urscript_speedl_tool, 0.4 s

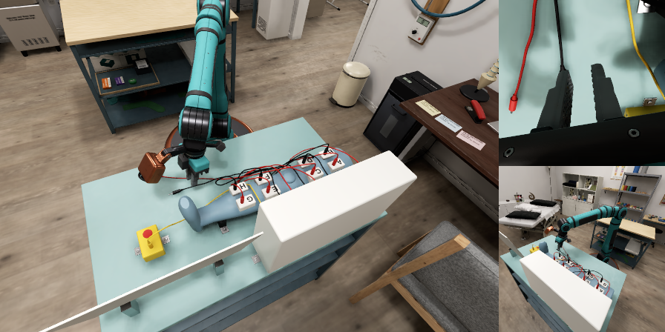R -141 719 495, -13 98 -14, 60 -3 -80, 21. Base. Camera 1651, 5 79 61, 100 -7 0

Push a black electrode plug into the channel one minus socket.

speedl(in_tool([-0.095, -0.046, 0.050, 0.08, 0.04, 0.25]), a=5)
rq_move(207)
set_base([0.000, 0.000, 0.000])
